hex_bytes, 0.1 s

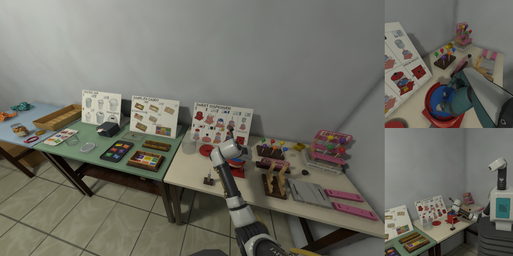R 265 542 512, -2 83 56, 100 -1 4, 26, tips 15 18 124, 15 73 125, 7 44 67, -10 41 58, -22 39 53. Base. Camera 681, 0 59 81, 100 -1 0

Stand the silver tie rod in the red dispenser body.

8127C477F8517E4772BFB8008008008027F18037F9800821800800800800800800800800800
